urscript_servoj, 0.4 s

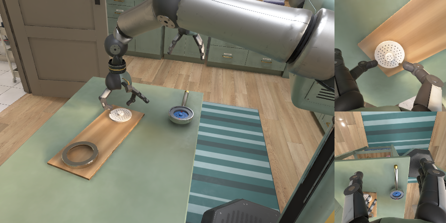R joints 128 43 -133 108 -68 21 -43, 516 -290 975, -1 0 -100, -98 -19 1, 126, tips 0 -75 145, 23 74 147, 0 74 147, -23 74 147. L joints 101 -3 -134 55 -57 33 24, 658 56 853, -1 1 -100, 63 78 0, 53, tips 0 37 133, 23 -102 129, 0 -34 134, -23 -101 131. Torso joints 702. Base. Camera 243 717 1364, 27 -78 -56, -93 -36 6
servoj([2.2328, 0.7586, -2.3166, 1.8776, -1.1946, 0.3651, -0.7531]) # right
rq_move(0) # right
set_thumb([0.000, -0.075, 0.145]) # right
set_index([0.023, 0.074, 0.147]) # right
set_middle([0.000, 0.074, 0.147]) # right
set_ring([-0.023, 0.074, 0.147]) # right
servoj([1.7580, -0.0517, -2.3436, 0.9584, -1.0009, 0.5838, 0.4268]) # left
rq_move(147) # left
set_thumb([0.000, 0.037, 0.133]) # left
set_index([0.023, -0.102, 0.129]) # left
set_middle([0.000, -0.034, 0.134]) # left
set_ring([-0.023, -0.101, 0.131]) # left
set_torso([0.702])
set_base([0.000, 0.000, 0.0000])

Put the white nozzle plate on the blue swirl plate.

servoj([2.2326, 0.7581, -2.3166, 1.8763, -1.1947, 0.3660, -0.7540]) # right
servoj([1.7509, -0.0525, -2.3421, 0.9578, -0.9970, 0.5722, 0.4321]) # left
set_thumb([0.000, 0.036, 0.132]) # left
set_middle([0.000, -0.034, 0.133]) # left
set_ring([-0.023, -0.103, 0.129]) # left
set_base([0.000, 0.000, 0.0001])
